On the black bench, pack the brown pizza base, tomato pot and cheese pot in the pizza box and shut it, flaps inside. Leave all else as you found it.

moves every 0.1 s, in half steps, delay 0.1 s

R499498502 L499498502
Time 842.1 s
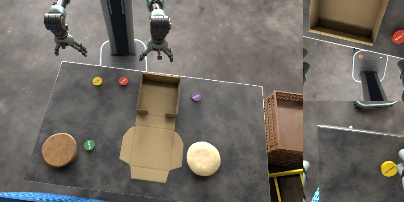C568 R400753420500600500600500506126t500425646i512574647m488574647e396704499 L511732402500600500400500494126t500575645i512426647m488426647e507698477

B502501504
B506505514
B512509528
B517514541
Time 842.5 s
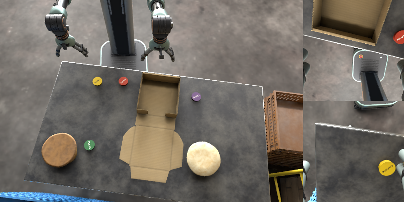C568 R403753418500600500600500508126t500425646i512574647m488574647e397704498 L515732402500600500400500492126t500575645i512426647m488426647e508698477

B523519554
B527524565
B530526572
B531527576
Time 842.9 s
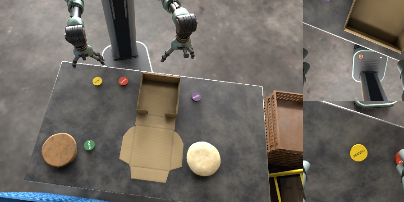C568 R429753403500600500597500524126t500425646i512574647m488574647e409704482 L542732405500600500403500476126t500575645i512426647m488426647e522698478

B532529580
B531528578
B530527575
B528524569
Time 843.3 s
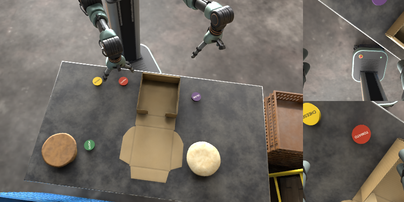C568 R469753390500600500589500545126t500425646i512574647m488574647e431704463 L578732417500600500411500455126t500575645i512426647m488426647e542698484

B525522562
B520518551
B515513537
B510508524
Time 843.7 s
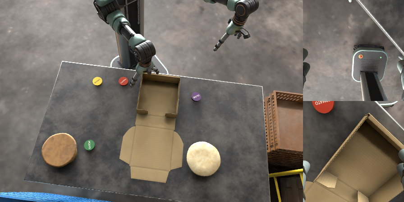C568 R500753386499600500581500559126t500425646i512574647m488574647e452704452 L604733431499600500419500441126t500575645i512426647m488426647e557698491

B504503510
hold
hold
hold
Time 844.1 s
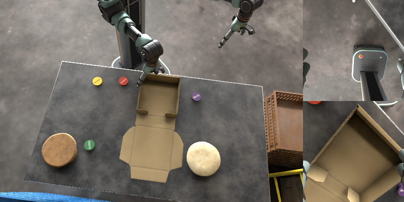C568 R505753386500600500579500561126t500425646i512574647m488574647e457704449 L607732434500600500421500439126t500575645i512426647m488426647e560698494

hold
hold
hold
hold
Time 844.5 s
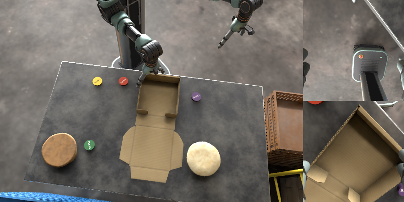C568 R505753386500600500579500561126t500425646i512574647m488574647e457704449 L607732434500600500421500439126t500575645i512426647m488426647e560698493

hold
R494498499498502499500t500501500i500499500m500499500
R481502489496514498500t500509500i500491500m500491500
R462504477490530498500t500512500i500488500m500488500
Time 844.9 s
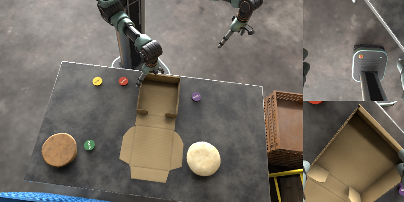C568 R504753385500600499580500560126t500426646i512573647m488573647e457704449 L607732434500600500421500439126t500575645i512426647m488426647e560698493

R439508465486546498500t500511500i500489500m500489500
R425510457482558497500t500508499i500490499m500490499
R418510453480564496500t500507500i500489500m500489500
R420510452480562496500t500506500i500489500m500489500
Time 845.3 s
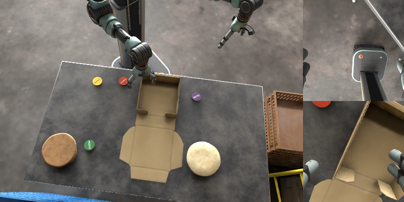C568 R492755377500599489595504530101t500440646i512558647m488558647e444704446 L607732434500600500421500439126t500575645i512426647m488426647e560698493

R422510453479562498500t500506500i500488500m500488500
R422510453479562498500t500507500i500489500m500489500
R420510452478564495500t500508500i500489500m500489500
R421510451479564493500t500508500i500488500m500488500
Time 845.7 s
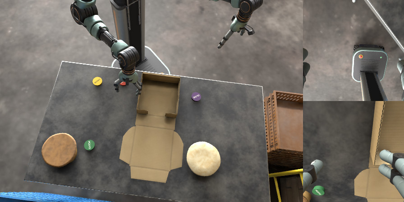C568 R475757367494597476599503486080t500447646i512544647m488544647e427700441 L607732434500600500421500439126t500575645i512426647m488426647e560698493

R420510452478562490500t500508500i500488500m500488500 L499498502
R420510452477560488500t500509500i500488500m500488500
R420510454475558483500t500509500i500495500m500495500
R420510452474558480500t500510500i500495500m500495500
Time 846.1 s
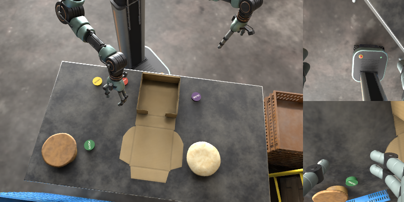C568 R459760357488593465584490446057t500457646i512531647m488531647e414694436 L607732434500600500421500439126t500575645i512426647m488426647e560698493

R420510452473558477500t500512500i500496500m500496500
R422510453473556477500t500508500i500499500m500499500
R423510456472554479500t500506499i500493499m500493499
R422510453470556478500t500503500i500498500m500498500
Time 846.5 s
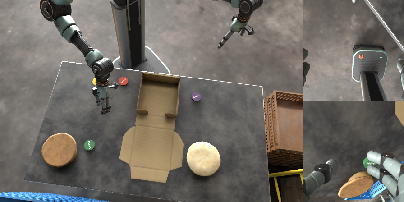C568 R443762347486587453554467422042t500469646i512528647m488528647e402685431 L607732434500600500421500439126t500575645i512426647m488426647e561698493

R420512452471558477500t500506499i500495499m500495499
R419512450471556477500t500513497i500492498m500492498
R414516447473552477500t500501500i500501500m500501500
R408522445474546475500t500498501
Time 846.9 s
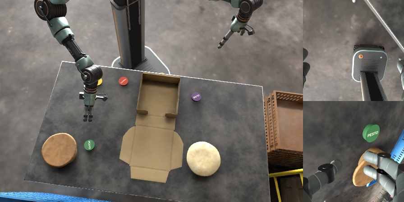C568 R426765336479580443514445418026t500478644i512521646m488521646e399682428 L607732434500600500421500439126t500575645i512426647m488426647e561698493

R408528445474540475500
R412528447475536476500
R426524455478530480500
R446516468484522487500
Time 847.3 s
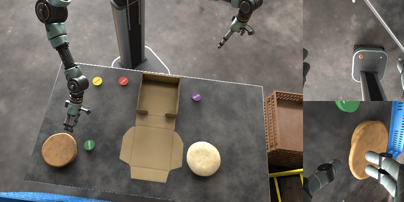C568 R407771324475573437482432429035t500473646i512525646m488525646e401682424 L607732433500600500421500439126t500575645i512426647m488426647e561698493

R470508483490512493500
R491500496496504498500
hold
hold
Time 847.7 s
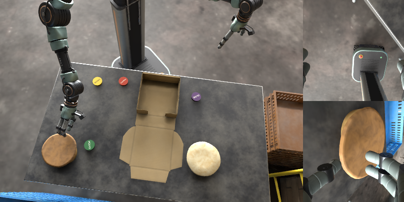C568 R402773320473571434474429434035t500473646i512525646m488525646e404683421 L607732433500600500421500439126t500575645i512426647m488426647e561698493

hold
hold
R500496504
hold
R500494504
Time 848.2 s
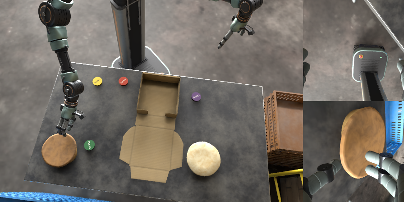C568 R402773321473571435474429434035t500473646i512525646m488525646e404683421 L607732433500600500421500439126t500575645i512426647m488426647e561698493

hold
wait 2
R501500503
R502504501
R502508501
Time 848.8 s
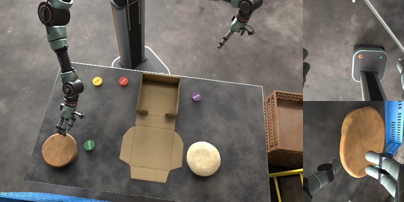C568 R402772321473571434474429434035t500473646i512525646m488525646e403683421 L607732434500600500421500439126t500575645i512426647m488426647e561698493

R502510501
R501510503
R501510503
R499508502
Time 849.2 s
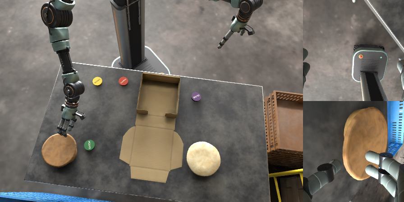C568 R402775320473571434474429434035t500473646i512525646m488525646e406685421 L607732433500600500421500439126t500575645i512426647m488426647e561698493

R500508500
R500508500
R501510503
R501510503
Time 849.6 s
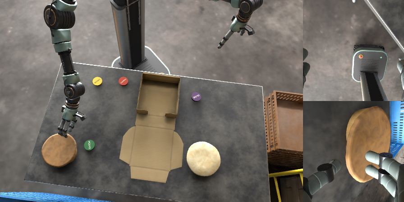C568 R402777320473571434474429434035t500473646i512525646m488525646e408686420 L607732434500600500421500439126t500575645i512426647m488426647e561698493

R502508501
R501508503
R501510503
R501510503499500497500
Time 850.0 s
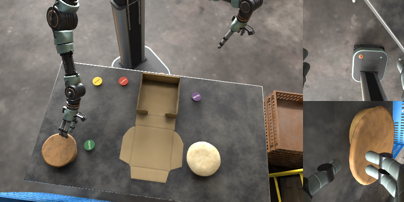C568 R402780320473571434474429434035t500473646i512525646m488525646e411687419 L607732434500600500421500439126t500575645i512426647m488426647e561698493

R502508501
R498508504500500500500
R499510502
R499510502
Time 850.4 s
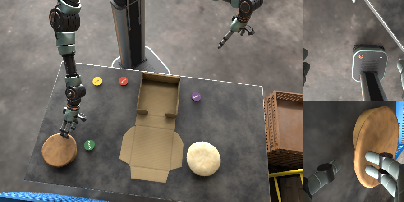C568 R402782320474571434473429435035t500473646i512525646m488525646e413688419 L607732434500600500421500439126t500575645i512426647m488426647e560698493

R501508503
R500494504
Rt500496501
Rt500496501
